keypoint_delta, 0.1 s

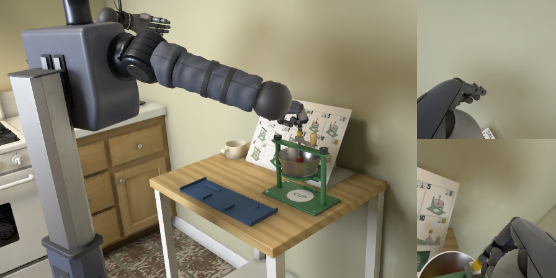R 261 438 1292, 34 93 9, 94 -34 -2, 0, tips 21 44 80, 17 51 125, 6 43 74, -10 40 66, -22 39 60. L -169 82 1612, 98 19 0, 3 -16 -99, 96, tips 15 12 123, 21 -106 124, 4 -106 125, -13 -107 122, -28 -104 102. Base. Camera 693, -3 33 94, 100 8 0

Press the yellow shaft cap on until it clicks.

R501518500497500498498500499t500500501i500497499m500500500r500500500l500500500 L498501499500499501500499501t500500500 B500500500
